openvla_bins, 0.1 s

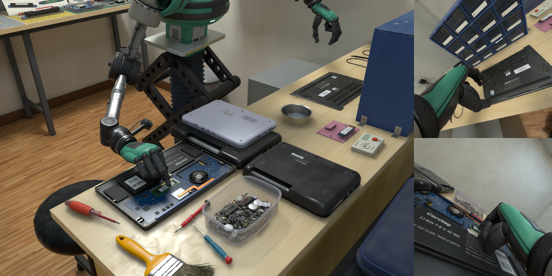R -100 109 916, 51 86 -4, 50 -34 -80, 0, tips 21 44 80, 17 49 125, 6 44 74, -10 40 66, -22 39 60. L 452 -377 1435, 5 86 50, -82 -26 52, 40, tips 15 -20 124, 23 -74 125, 6 -74 125, -10 -40 66, -21 -39 60. Base. Camera 584, -2 -86 -51

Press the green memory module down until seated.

128 128 128 128 128 128 0 128 128 128 128 127 128 128 128 128 128 128 128 128 128 128 128 128 128 128 128 128 107 128 128 128 128 128 128 128 128 128 128 128 128 128 128 128 128 128 128
